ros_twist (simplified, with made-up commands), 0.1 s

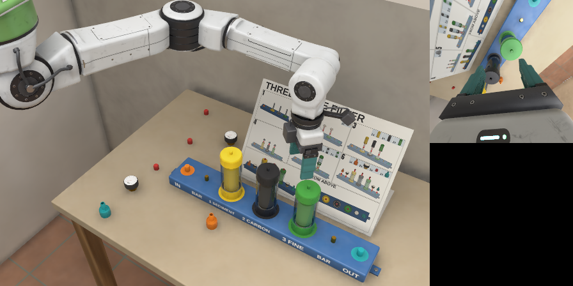R 607 -505 248, 0 0 -100, -80 -60 0, 73. Base. Camera -144 -689 1002, 65 35 -68, 45 -89 -3

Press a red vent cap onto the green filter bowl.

twist: {linear: {x: 0.103, y: 0.217, z: 0.015}, angular: {x: 0.01, y: 0.06, z: 0.73}}
gripper: {position: 0.073}
cmd_vel: {linear: {x: 0.000, y: 0.000}, angular: {z: 0.00}}
